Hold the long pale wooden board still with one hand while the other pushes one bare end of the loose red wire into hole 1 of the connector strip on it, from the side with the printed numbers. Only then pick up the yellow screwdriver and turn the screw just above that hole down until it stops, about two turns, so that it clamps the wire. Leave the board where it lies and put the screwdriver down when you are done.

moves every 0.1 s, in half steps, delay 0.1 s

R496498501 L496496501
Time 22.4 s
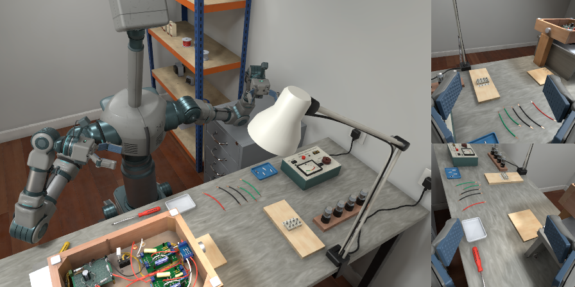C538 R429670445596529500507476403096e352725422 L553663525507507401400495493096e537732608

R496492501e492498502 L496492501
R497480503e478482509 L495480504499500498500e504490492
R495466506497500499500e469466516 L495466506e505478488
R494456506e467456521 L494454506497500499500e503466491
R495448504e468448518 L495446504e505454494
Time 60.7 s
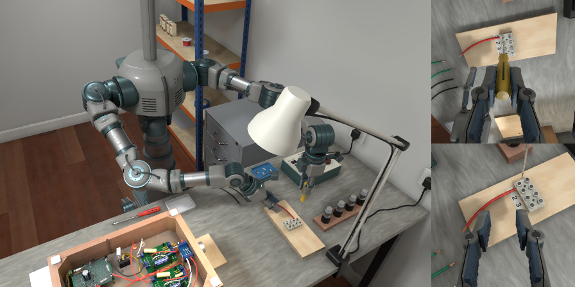C538 R561728449573568502503500400032e441695453 L582700444500600500522500402015e558655521

R503552495 L495500506
R499546498500498500500
R496532499
R496512499
R494508502
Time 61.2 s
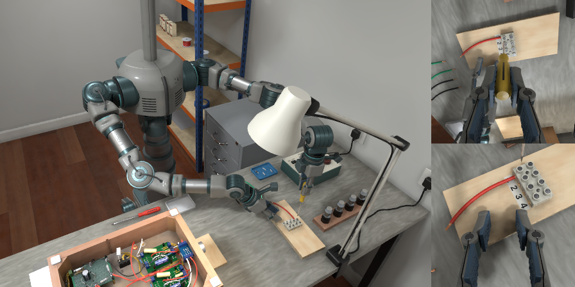C538 R562738448573568503505500400032e442698456 L581700445499600499522500402015e559655521

hold
hold
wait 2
L498496501
L499496498
hold
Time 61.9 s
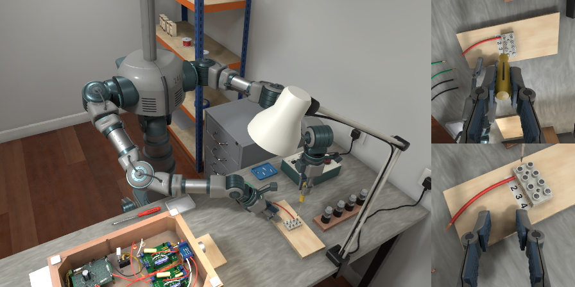C538 R562738448574568503505500400031e442698456 L582700444499600500522500402015e558655521

hold
hold
L497500503500470500500
L496504501500440500500
L498506501502430499500
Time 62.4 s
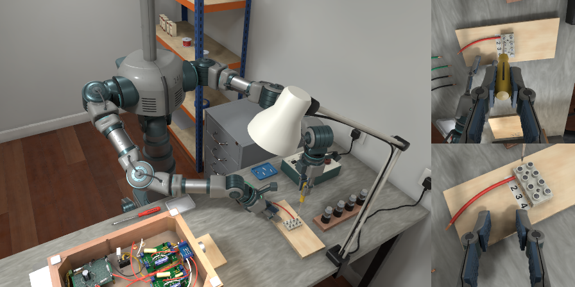C538 R562738448574567503505500400032e442698456 L582701444500600499543500409015e558655521

L497504499502430499500
L497504499500428500500
L498504501500428500500
L498504501500428500500
L498504501500434500500
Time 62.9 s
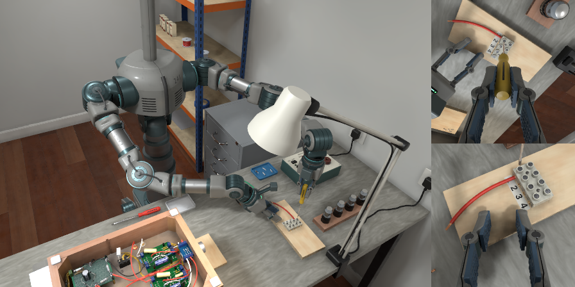C538 R562738448574568503505500400032e442698456 L582703444500600500589500455015e558657520

L498502501500458500500
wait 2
L496496501
hold
L496500499
L497504497
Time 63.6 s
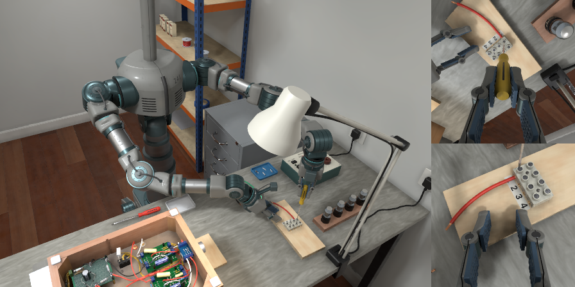C538 R562738448574568503505500400032e442698456 L582704444500600500596500472015e557657520

L497508499
L498508501
hold
hold
L499502503
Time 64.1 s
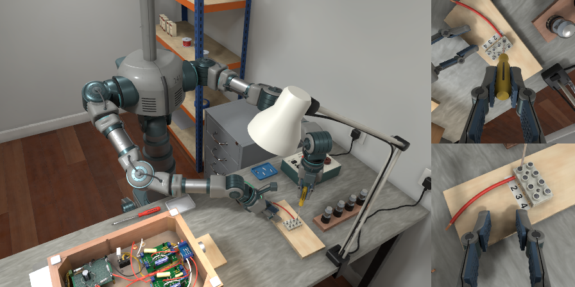C538 R562738448574567503505500400032e442698456 L582705443500600500596500472015e557657519

L499500503
L501500502
hold
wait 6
L501500502
hold
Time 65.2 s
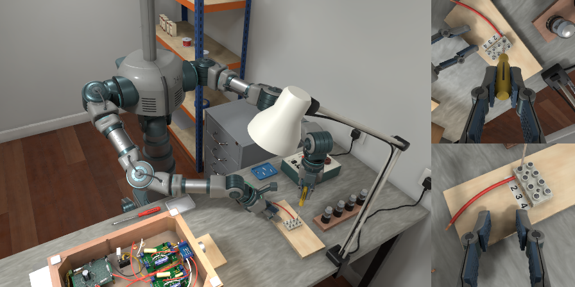C538 R562738448574567503505500400032e442698456 L582705443500600500596500472015e557657519

hold
L496500501
hold
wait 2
L499502503
L497506503500506500500
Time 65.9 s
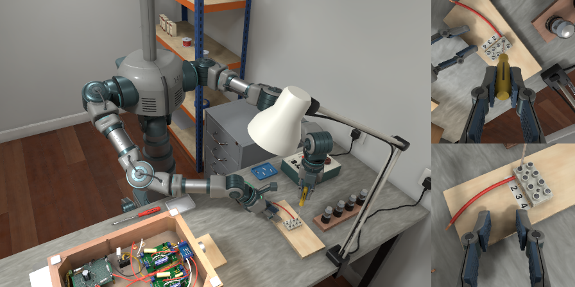C538 R562738448574567503505500400032e442698456 L582705443500600500596500472015e557657519

L497506503500540500500
L495506504500578500500
L495506506500596500500
L495506506500600500500
L497506505500600500500
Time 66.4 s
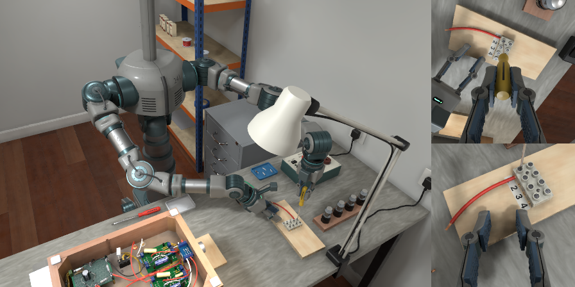C538 R562738448574567503505500400032e442698456 L582705444500600500559500420015e558657520

L497506505499600498500
L497506505499600498500
L499506504500600500500
L499506504500602500500
L499506504499600498500
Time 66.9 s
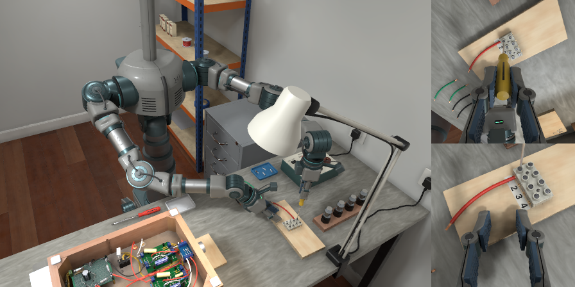C538 R562738448574567503505500400032e442698456 L582705445500600500472500404015e559657521

L501506504499600498500
L503506503500602500500
L503506503500600500500
L501506502499600498500
L501506502499600498500
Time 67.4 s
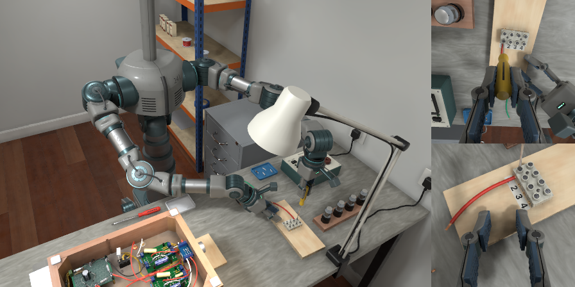C538 R562738448574567503505500400032e442698456 L583705445500600499407499463015e559656522

L502506499499602498500
L502506499499602498500
L501506497499600498500
L501506497499600498500
L499506498499600498500
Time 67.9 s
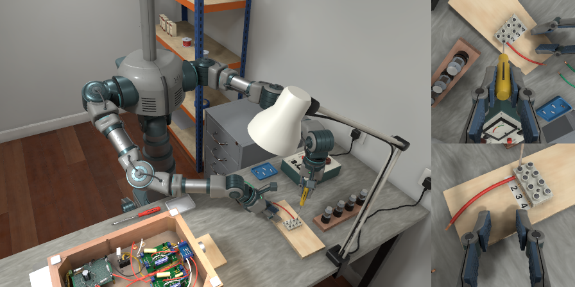C538 R562738448574567503505500400032e442698456 L584705445500600500415500552015e558656521

L499506498499600498500
L499506498499600498500
L499506496499600498500
L499506496499602498500
L497506497499602498500
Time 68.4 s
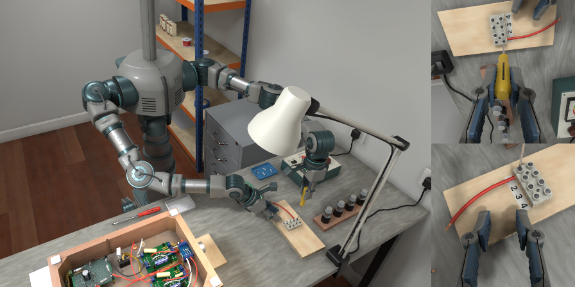C538 R562738448574567503505500400032e442698456 L584705444500600500490500599015e557655520

L497506497499600498500
L495506497499600498500
L495506497499602498500
L496506499500600500500
L496504499500594500500
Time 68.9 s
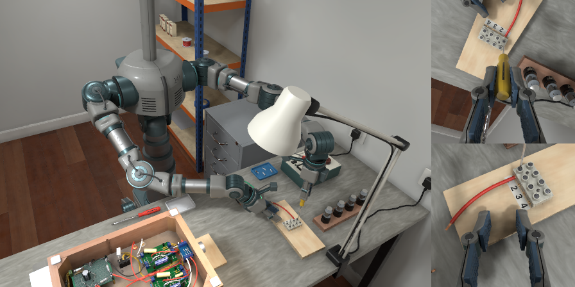C538 R562738448574567503505500400032e442698456 L583705443500600500573500568015e556654519

L496494499499560498500
L496484501500516500500
L499482503500466500500
L499488504500426500500
L499496504500408500500
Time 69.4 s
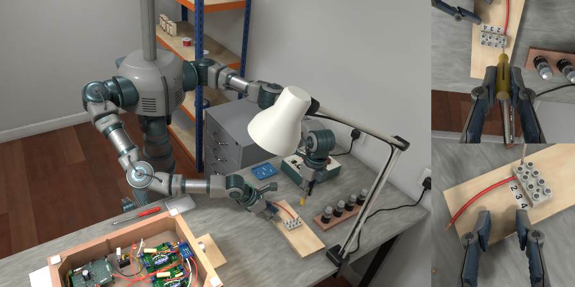C538 R562738448574568503505500400032e442698456 L583703443500600500572500569015e556653519

L499498504501406502500
L499500504501406502500
L499498504500404500500
L497498505500404500500
L497498505500406500500
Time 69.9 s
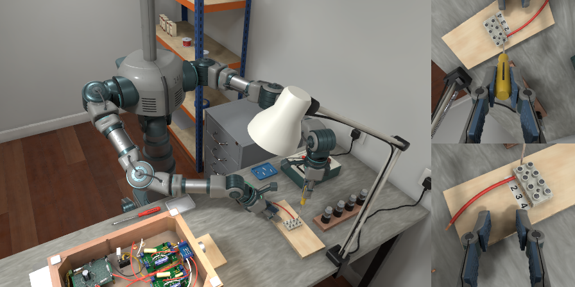C538 R562738448574568503505500400032e442698456 L584703444500600500492500600015e557654520

L498500507501406502500
L495498506501404502500
L495498506500404500500
L495498504500406500500
L495498504500404500500
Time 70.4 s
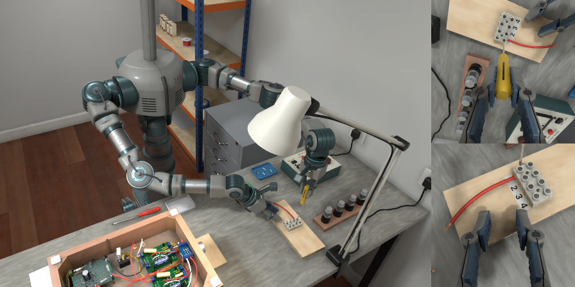C538 R562738448574568503505500400032e442698456 L584703445500600500418500557015e559654521

L495498504501406502500
L495498504501406502500
L495498504500406500500
L492498502500406500500
L492498502500410500500
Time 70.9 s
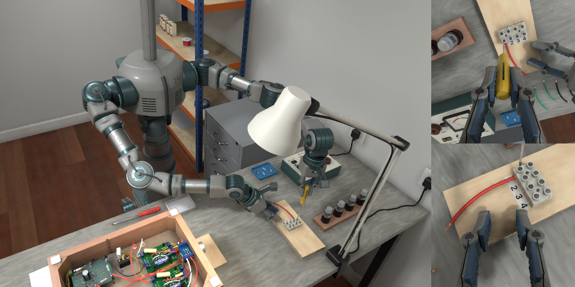C538 R562738448574568503505500400032e442698456 L583703445500600499404500474015e559655522

L494498502500444500500
L496498501500480500500
hold
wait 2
L498500501
L498504501
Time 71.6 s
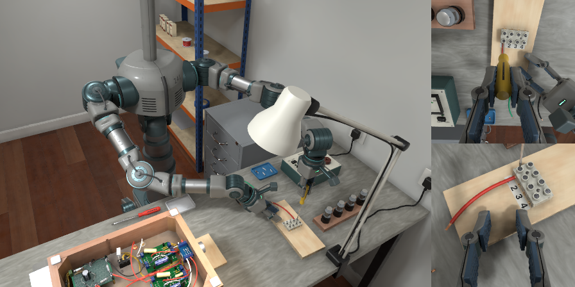C538 R562738448574568503505500400032e442698456 L583703445500600499413500451015e560655523

L496506501
L497506503
hold
hold
hold
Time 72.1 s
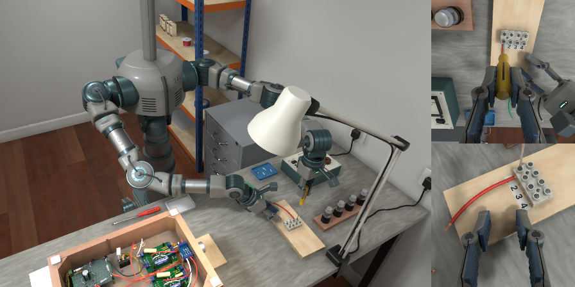C538 R562738448574567503505500400032e442698456 L582705445500600499413500451015e560656523

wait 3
L501500502
L499502503
L498502501502500499500
hold
hold
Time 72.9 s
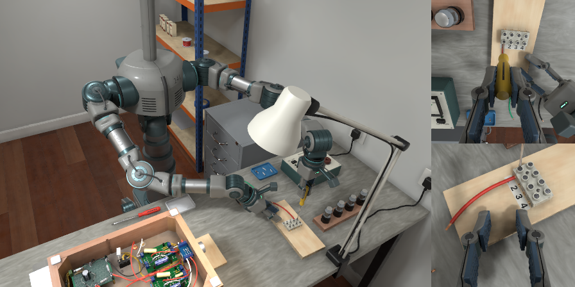C538 R562738448574567503505500400032e442698456 L583705445500600500413500451015e559656522

hold
L497504503
L497506503500506500500
L499506503500540500500
L501508502502576499500
L500508500502594499500
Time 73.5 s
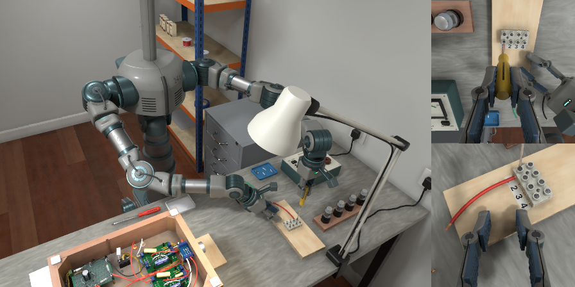C538 R562738448574567503505500400032e442698456 L583705445500600499405500469015e559656522

L500508500502598499500
L500508500500598500500
L500508500500598500500
L500508500500600500500
L499508498502600499500
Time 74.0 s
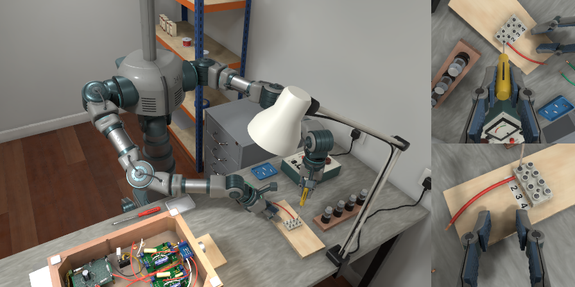C538 R562738448574567503505500400032e442698456 L584705445500600499416500555015e559655521

L497508499502598499500
L497508499499598498500
L498508501500600500500
L497508499500600500500
L496508499501600497500
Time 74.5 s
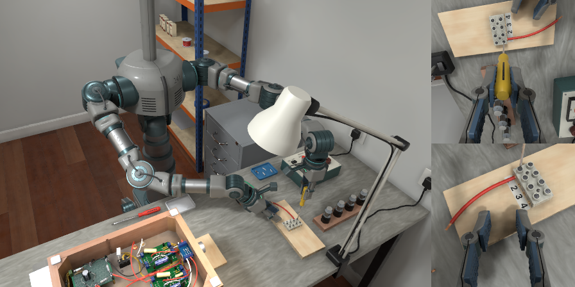C538 R562738448574567503505500400032e442698456 L584705444500600499491501600015e558655520

L496508499501598497500
L496508499502598499500
L496506499500592500500
L496494501500558500500
L499484503500516500500
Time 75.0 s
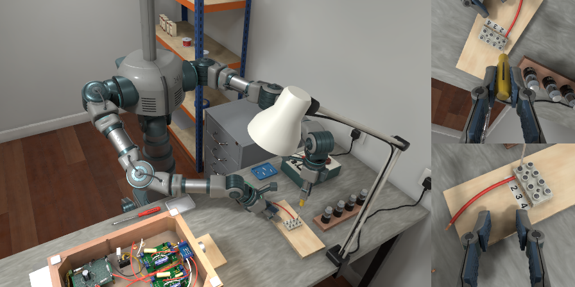C538 R562738448574567503505500400032e442698456 L583705444500600499569500573015e557654520

L499482503500462500500
L497490503500418500500
L499496504503396501500
L499498504503394501500
L497498505500394500500
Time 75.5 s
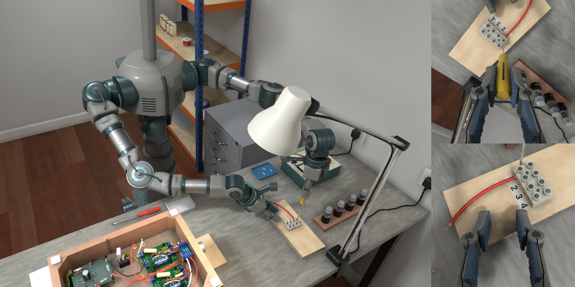C538 R562738448574568503505500400032e442698456 L584703444500600500519500598015e557653520

L498500507500394500500
L498500507500392500500
L497498505501392502500
L495498504501392502500
L495498504500392500500
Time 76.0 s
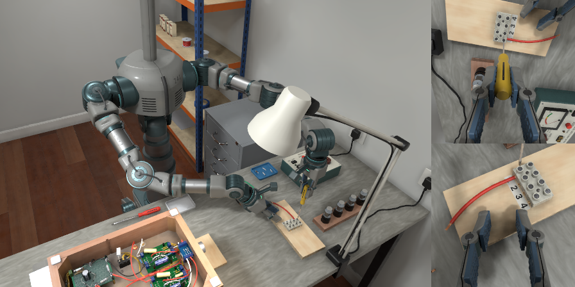C538 R562738448574568503505500400032e442698456 L584703445500600500428500570015e558654521

L495498504500394500500
L495498504501394502500
L493498504501392502500
L492498502500394500500
L494498500500394500500
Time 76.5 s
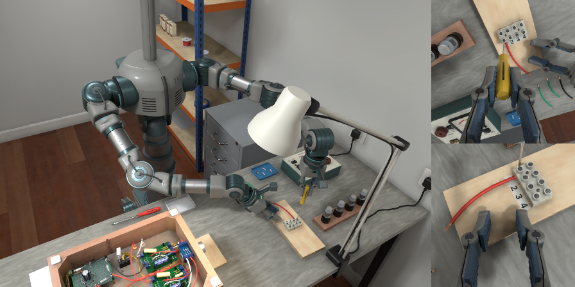C538 R562738448574568503505500400032e442698456 L583703446500600500402500478015e560655523

L494500500501400502500
L494498502500436500500
L496498501502476499500
hold
hold
